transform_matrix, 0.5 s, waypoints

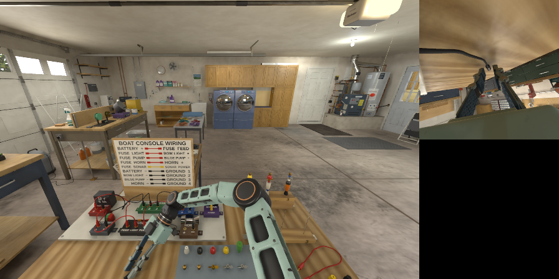R 377 432 28, -58 53 -62, -67 -74 0, 24. Base. Camera 13 136 681, 94 1 -34, 1 -100 0
matrix: 0.458 -0.674 -0.580 0.377 -0.419 -0.739 0.528 0.432 -0.784 0.002 -0.620 0.028; gripper: 0.024
base: 0.000 0.000 0.000

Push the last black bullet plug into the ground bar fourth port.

matrix: 0.458 -0.675 -0.579 0.375 -0.419 -0.738 0.529 0.434 -0.784 0.001 -0.621 0.021; gripper: 0.014
